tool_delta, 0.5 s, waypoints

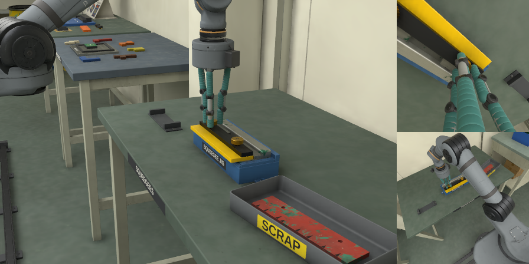R 36 383 1130, 0 100 0, -96 0 -29, 25. Base. Camera 467, 0 35 94, 100 0 0

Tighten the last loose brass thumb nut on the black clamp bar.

R500499500500500530491 B500500500
